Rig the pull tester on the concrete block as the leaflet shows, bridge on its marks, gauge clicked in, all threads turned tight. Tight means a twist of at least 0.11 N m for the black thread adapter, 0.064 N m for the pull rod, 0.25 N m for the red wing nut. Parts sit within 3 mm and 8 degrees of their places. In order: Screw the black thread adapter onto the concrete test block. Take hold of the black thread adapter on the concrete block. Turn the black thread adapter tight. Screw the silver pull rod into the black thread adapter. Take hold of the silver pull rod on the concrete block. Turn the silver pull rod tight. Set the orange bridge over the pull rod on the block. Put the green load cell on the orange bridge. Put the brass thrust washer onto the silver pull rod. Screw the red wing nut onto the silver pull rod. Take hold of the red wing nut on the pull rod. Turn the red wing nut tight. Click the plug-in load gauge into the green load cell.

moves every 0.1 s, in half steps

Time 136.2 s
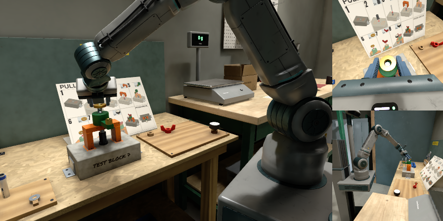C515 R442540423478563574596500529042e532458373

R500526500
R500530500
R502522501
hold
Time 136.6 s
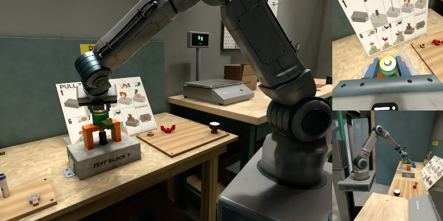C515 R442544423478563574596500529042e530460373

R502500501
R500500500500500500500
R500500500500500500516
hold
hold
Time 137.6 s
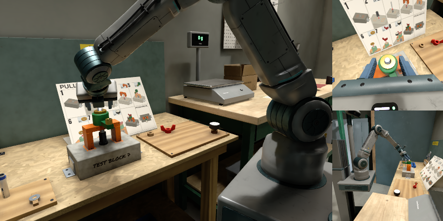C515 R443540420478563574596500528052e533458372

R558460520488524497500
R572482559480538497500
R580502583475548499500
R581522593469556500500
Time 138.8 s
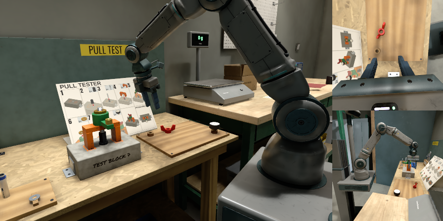C515 R485552461521596519566500425052e537459402

R556564577482562529500
R550570571489556526500
R546570566494548522500e505522553
R537560554495536516500e501522543
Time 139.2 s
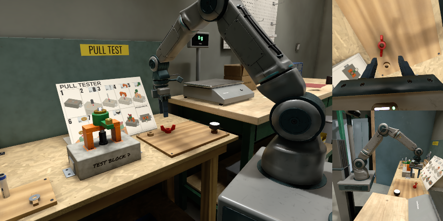C515 R498568478505600501524500403052e539463415

R527546540498524511500
R515524521
R506508506
R498500499500500500500
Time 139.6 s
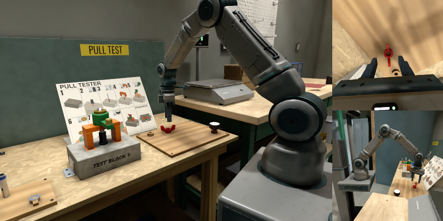C515 R501574483500600500514500401052e540466420

hold
R498504499
R499520497500498500500
R498538496
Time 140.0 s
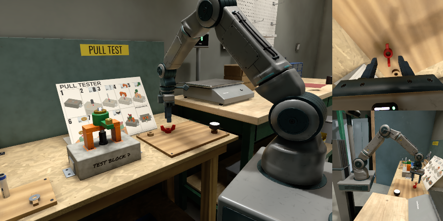C515 R501575483500600500514500401052e539466421

R498550496
R497552498
R498548499
R500538500
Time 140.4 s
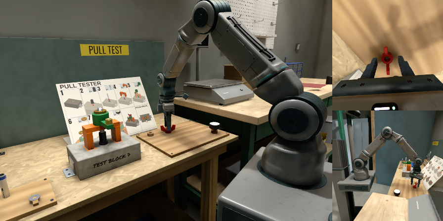C515 R501586482500600500514500401052e536470424

R502522501
hold
R500500500
R500500500500500500460
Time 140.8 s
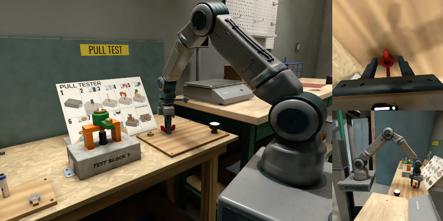C515 R501588482500600500514500401052e536472425

R500500500500500500460
R500500500500500500463
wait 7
R498500499
hold
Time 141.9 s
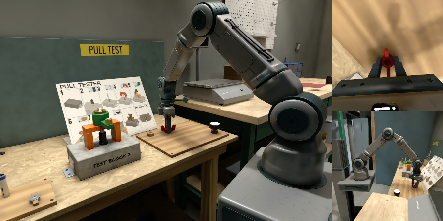C515 R501588482500600500514500401029e535472425

hold
hold
R499474497
R497446493500498500500
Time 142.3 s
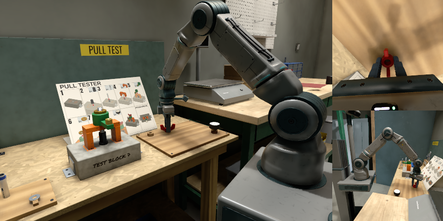C515 R501587482500600500514500401029e536471424

R486424484502490501500
R476418471500480500500
R461410457500466500500
R452402444500454500500
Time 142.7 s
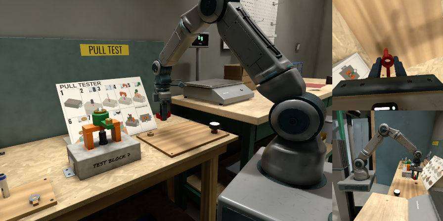C515 R494568475500600500532500405029e540463417

R443402436500444500500
R437410431500440500500
R433420426501436498500
R430430419501432498500e497488463
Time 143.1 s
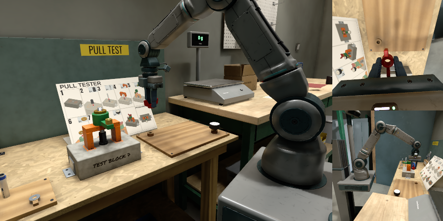C515 R481550461500600501569501428029e544458408

R423440415500432500500e489494468
R421448411498432499500
R421452411500432500500
R419456410500434500500
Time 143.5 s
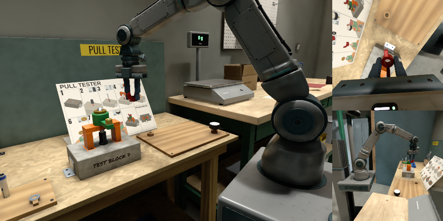C515 R467541445500600500593500463029e541457402

R416462408500436500500
R416470408500438500500
R416480408500444500500
R421492411500452500500
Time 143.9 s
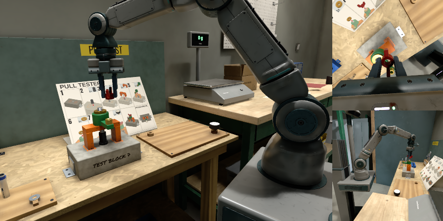C515 R448534424500600500599500511029e533461400

R433502426500464500500
R451506446499476502500
R475502473499488502500
R492500490
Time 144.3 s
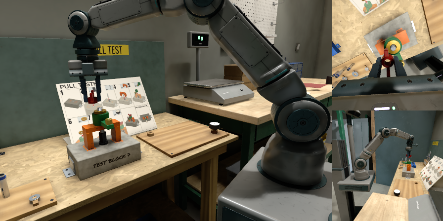C515 R439535414500600500597500526029e526465398

hold
hold
hold
hold
R509508520
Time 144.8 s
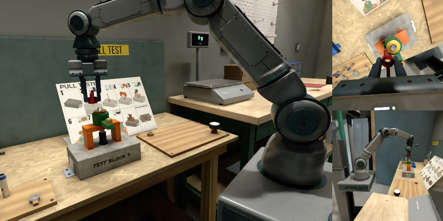C515 R439535414500600500597500526029e526465398

R517518537
R518522535
R511518521
R505516508
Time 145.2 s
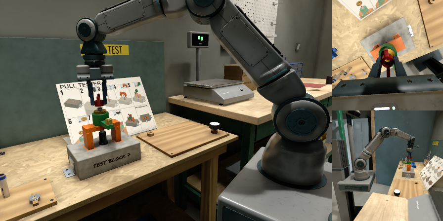C515 R442539420500600499597501526029e527465400

R501514503
R500510500
hold
hold
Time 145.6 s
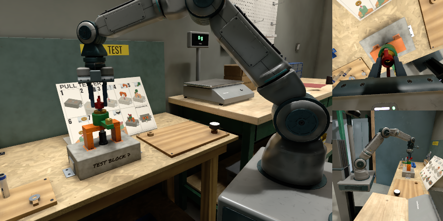C515 R442541421499600500597501526029e527465400

R500500500500544500500
R500500500500588500500
R500498500500612500500
R500498500499612502500e492498471
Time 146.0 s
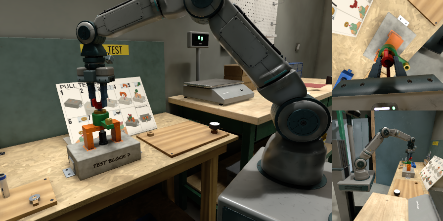C515 R442541421500600500594500467029e526465398

R500498500499612502500
R500496500499612502500
R500496500499614502500
R500494500499614502500
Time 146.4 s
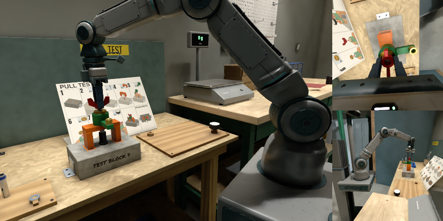C515 R442541421501600500542500409029e524465393

R500494500501614503500
R500492500501606503500
R500492500501568503500
hold
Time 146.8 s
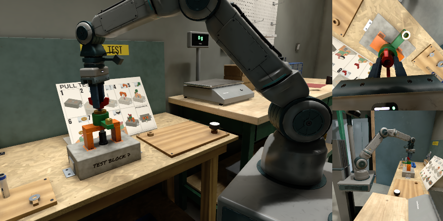C515 R442541421501600500485500401029e523466389

R500492500501504503500
hold
R503498499500500500500
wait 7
R500498500500500500540
R500500500500500500540
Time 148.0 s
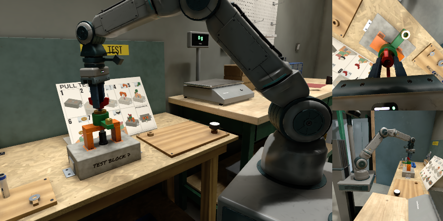C515 R442541421501600500483500401038e523466389

R502500501500500500540
R502502501500500500540
R500500500500500500535
hold
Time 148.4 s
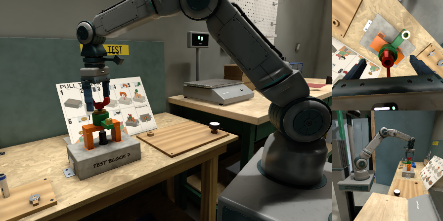C515 R442541421500600500483500401110e523466389

hold
R500492493
R500480486
R498476473
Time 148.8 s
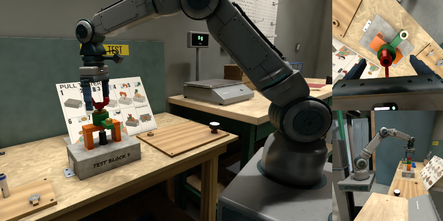C515 R442540420501600500483500401110e523465389

R494482464
R508490460
R529496464
R538498462
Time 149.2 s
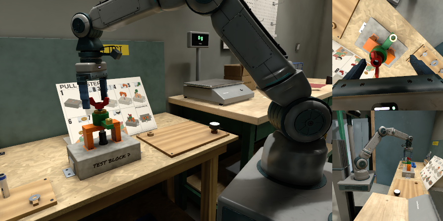C515 R444537412501600500483500401110e527462385

R527498453499500502500
R505500447
R486500447
R467500454500500500500
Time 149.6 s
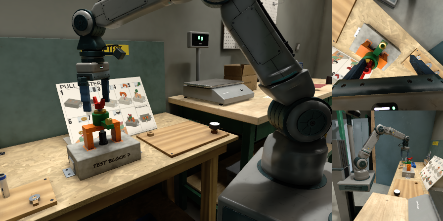C515 R447537404500600500483500401110e530459381

R452502468
R446502492
R447502514
R456500534
